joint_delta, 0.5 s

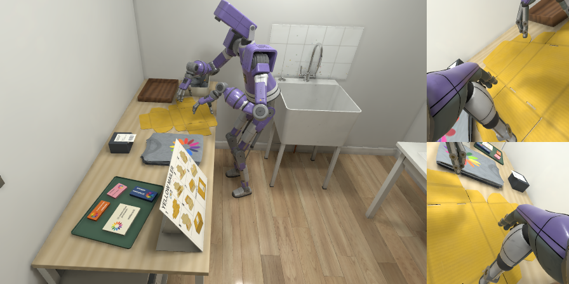R joints 44 34 -33 116 42 -76 5, 456 -99 912, 0 0 -100, 76 64 0, 96, tips 15 -12 123, 21 106 124, 4 106 125, -13 107 122. L joints 25 42 -29 137 20 -78 33, 386 135 912, 7 -2 -100, -95 30 -7, 96, tips 15 12 123, 21 -106 124, 4 -106 125, -13 -107 122. Torso joints 478. Base. Camera 772 1607 1796, -24 -76 -60, -96 28 3

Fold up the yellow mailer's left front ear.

R501498499499499499500500t500500500i500500500r500500500 L499501502499502502499500 B491476509
